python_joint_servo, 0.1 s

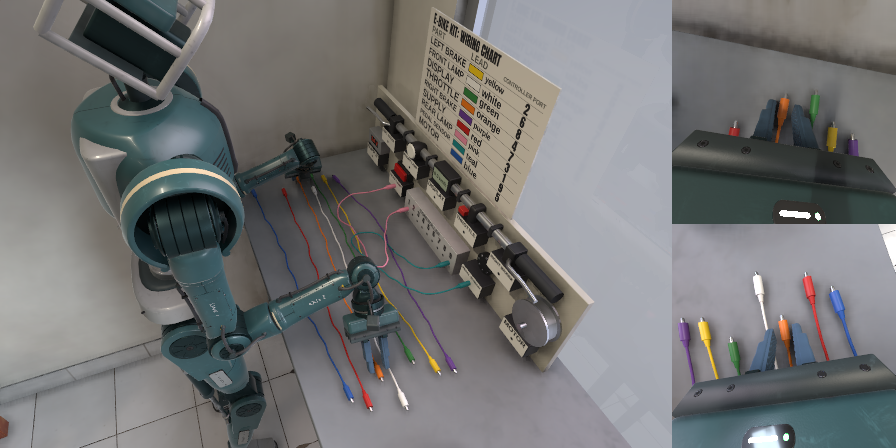R joints -2 1 2 109 -35 -106 81, 343 -359 23, -4 -57 -82, -100 7 1, 24. L joints 3 -2 -2 104 -39 -103 78, 385 327 24, 3 58 -82, 100 -6 -1, 23. Torso joints 507. Base. Camera 89 -765 908, 26 67 -70, 93 -36 0
right.servo_j([-0.029, 0.014, 0.029, 1.910, -0.616, -1.856, 1.419])
right.gripper.move(0.024)
left.servo_j([0.054, -0.039, -0.036, 1.817, -0.672, -1.804, 1.366])
left.gripper.move(0.023)
torso.move(0.507)
base.move(0.000, 0.000, 0.000)

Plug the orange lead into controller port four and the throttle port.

right.servo_j([-0.038, -0.002, 0.042, 1.886, -0.626, -1.816, 1.424])
left.servo_j([0.048, -0.040, -0.036, 1.785, -0.677, -1.773, 1.396])
